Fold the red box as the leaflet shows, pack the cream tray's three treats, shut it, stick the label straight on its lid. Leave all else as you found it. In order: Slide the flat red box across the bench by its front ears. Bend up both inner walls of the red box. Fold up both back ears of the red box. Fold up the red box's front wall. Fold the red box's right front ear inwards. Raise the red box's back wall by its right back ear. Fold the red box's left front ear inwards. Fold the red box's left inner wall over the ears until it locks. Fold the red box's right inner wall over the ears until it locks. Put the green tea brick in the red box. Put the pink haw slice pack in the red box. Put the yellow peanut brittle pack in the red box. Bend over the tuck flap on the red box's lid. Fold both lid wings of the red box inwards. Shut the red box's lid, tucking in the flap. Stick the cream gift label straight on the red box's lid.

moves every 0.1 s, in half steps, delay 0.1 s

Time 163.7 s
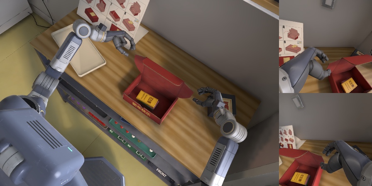C563 R578715355439564546561500580030t514524624i524570625m506569625r490540566l479539559e566711243 L503715412561564454440500420030t514475624i523430626m506430625r490459566l479461559e409729372

R499500498
hold
hold
hold
L499498498e488488508
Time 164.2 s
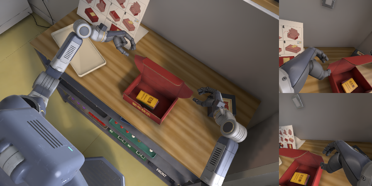C563 R578715356439564546561500580030t514524624i524570625m506569625r490540566l479539559e566712243 L503715412561564454440500420030t514475624i523430626m506430625r490459566l479461559e410729372

Le481484508
R497498500
hold
hold
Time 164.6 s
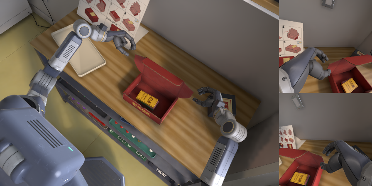C563 R578715356439564546561500580030t514524624i524570625m506569625r490540566l479539559e566712243 L503715412561564454440500420030t514475624i523430626m506430625r490459566l479461559e407728373

hold
hold
Re495514512
Re489526520
Re490522519
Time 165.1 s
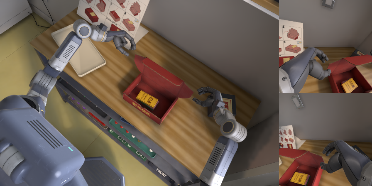C563 R578715356439564546561500580030t514524624i524570625m506569625r490540566l479539559e565713244 L503715412561564454440500420030t514475624i523430626m506430625r490459566l479461559e407728373

hold
hold
hold
R496508514500498500500t501504500i500495500m500495500 L514510498500498500500t501496500i500506499m500504500
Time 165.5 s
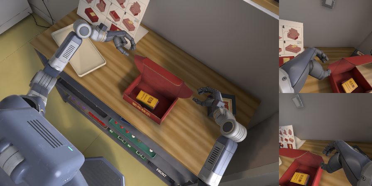C563 R578715356439564546561500580030t514524624i524570625m506569625r490540566l479539559e564716246 L503715412561564454440500420030t514475624i523430626m506430625r490459566l479461559e407728373

R492518528 L529520497
R485524531i500495500m500495500 L532524494t500496500i500506500m500504500
R482524526t500503501i500496500m500497500 L526524488t500496500m500504500
R477524520 L523522483i500501500m500501500
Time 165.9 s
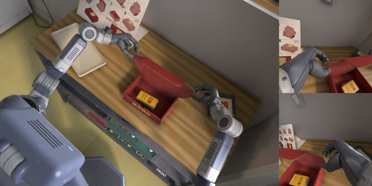C563 R576719362439564546560500580021t515528624i524565625m506564625r490540566l479539559e563716249 L509719412562564454441500420021t515471624i523436625m506434625r490459566l479461559e409729372

R476522515t500499500i500499500 L520520480t501487497i499506498m500506498r500500498l500500498
R482512507t500505499i499497499m500497499r500500499 L512512487t500498500i500502500m500501500r500501500l501500500
Rt500502500i499500500m501500500r500500501 Lt501492498i500505499m500505499r500500498l500500499
Lt500503501i501498501m500499501r500500501l500500501
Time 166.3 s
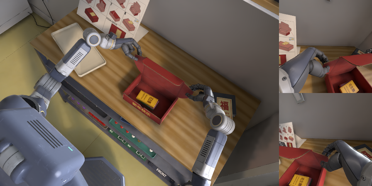C563 R573723364439564546560500580016t515530624i523562625m506562625r490540565l479539559e562719251 L513723409562564454441500420010t515464623i523440625m506438624r490460565l479461558e411731370

Ri500501500m500501500r500500501 Lt500505501l500500501
hold
Li500498500
hold
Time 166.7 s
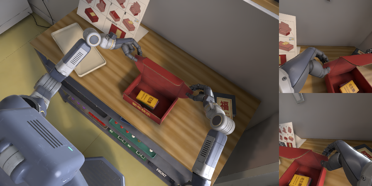C563 R573723364439564546560500580016t515531625i523562625m506562625r490540566l479539559e562719251 L513723409562564454441500420015t515469624i524438625m506438625r490460566l479461559e411731370

R500496497 L497496497
hold
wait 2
Rt500506499i500496500m500496500 Lt500495500i500504500m500504500
hold
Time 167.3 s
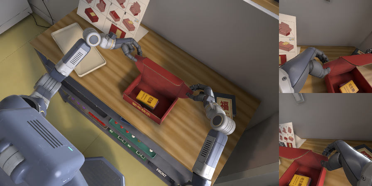C563 R573723364439564546560500580016t515531625i523562625m506562625r490540566l479539559e562719251 L512723409562564454441500420016t515469624i524437625m506438625r490460566l479461559e411731370

Rm500496500 Li500504500m500504500
Rt500504500i500496500m500495500 Lt500496500i500504500m500504500
Ri500496500 Lt500496500i500504500m500504500
Rt500503500i500496500m500495500 Li500505500m500504500
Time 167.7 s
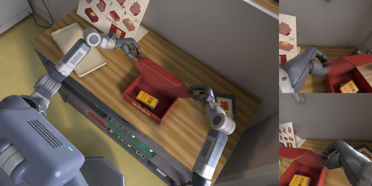C563 R573723364439564546560500580005t515537624i523557625m506556625r490540566l479539559e562719251 L512723409562564454441500420005t515463624i524443625m506443625r490460566l479461559e411731370

Rt500503500i500496500m500495500 Lt500496500i500505500m500505500
Rt500499500i500496500 Li500505500m500505500
Rt500501500i500499500m500499500 Lt500493498i499503499m500502499
Rt501514495i499495498m500495497r500500498l500501499 Lt502480491i498508496m499507495r500500498l500500498
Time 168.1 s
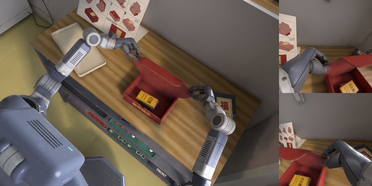C563 R573723364439564546560500580001t515537625i524553626m506553626r490540566l479539559e562719251 L512723409562564454441500420000t515462625i524447626m506447626r490460566l479461559e411731370

Rt503528488i498490495m499489493r500500497l501500498 Lt504468483i496513493m499512491r500500497
Rt504535482i497486493m499485491l501500497 Lt504467482i496515492m499515491l501500497
Rt504532483i496486493m498485491r500500497l501500497 Li496516492r500500497
Rt504532483i496485493m499484491r500500497 Lt504469484r500500497l501499498
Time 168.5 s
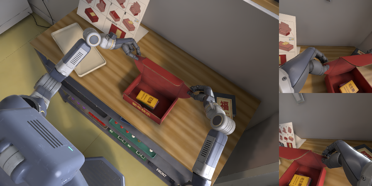C563 R573723364439564546560500580000t515541624i524553625m505552625r490540564l479539557e562719251 L513723409562564454441500420000t515458623i521446625m506447625r490460563l479461557e411731370

Rm499484490r500500497l500500498 Li499517492m499516491l500500498
Rr500500497l500500498 Lr500500497l500500498
R499498498 Ll500500498
Rr500500497l500501498
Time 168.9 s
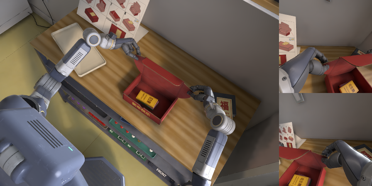C563 R573723364439565546560500580000t516540624i526552625m508552625r490540560l479539554e562719251 L513723409562564454441500420000t515459624i522447625m507447624r491460560l479460554e411731370

Li498516493r500499497l500499498
R496496498
R496496498r499501498l500501498
Lt503468483i493513494r499499499l500499499
hold
